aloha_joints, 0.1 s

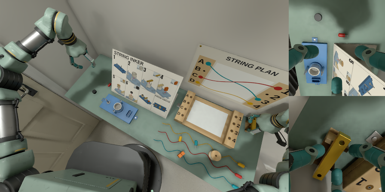R joints 83 74 -93 53 -112 93 52, 426 -696 52, 5 -1 -100, 21 98 0, 40, tips 0 -28 147, 24 14 147, -24 14 147. L joints 109 29 -99 66 -116 120 8, 602 226 258, 0 0 -100, 98 21 0, 60, tips 0 38 146, 33 -19 146, -33 -19 147. Torso joints 326. Base. Camera 208 -195 793, 40 14 -91, 15 -98 -8
[1.902, 0.506, -1.726, 1.145, -2.023, 2.089, 0.137, 0.42, 0.000, 0.038, 0.146, 0.033, -0.019, 0.146, -0.033, -0.019, 0.147, 1.442, 1.300, -1.622, 0.918, -1.963, 1.619, 0.912, 0.28, 0.000, -0.028, 0.147, 0.024, 0.014, 0.147, -0.024, 0.014, 0.147, 0.326, 0.000, 0.000, 0.000]

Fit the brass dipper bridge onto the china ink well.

[1.902, 0.507, -1.726, 1.146, -2.023, 2.089, 0.138, 0.42, 0.000, 0.038, 0.146, 0.033, -0.020, 0.146, -0.032, -0.019, 0.147, 1.427, 1.300, -1.618, 0.919, -1.954, 1.602, 0.919, 0.29, 0.000, -0.028, 0.146, 0.024, 0.014, 0.147, -0.024, 0.014, 0.147, 0.326, 0.000, 0.000, 0.000]
